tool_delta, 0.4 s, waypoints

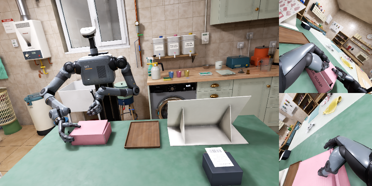R -466 533 833, 95 30 -11, -23 40 -89, 74, tips 12 -1 123, 27 90 125, 6 90 124, -13 40 67. L -403 471 968, -55 26 -79, -82 2 57, 0, tips 17 -42 123, 24 -53 125, 6 -52 124, -13 -41 61. Base. Camera 614, -4 35 94, 99 10 0

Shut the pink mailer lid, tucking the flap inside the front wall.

R498501501500500500496t502505501i500500500m500500500r500500501 L521480512499468485500t500497499i500501500m500500500r500500500 B500500500
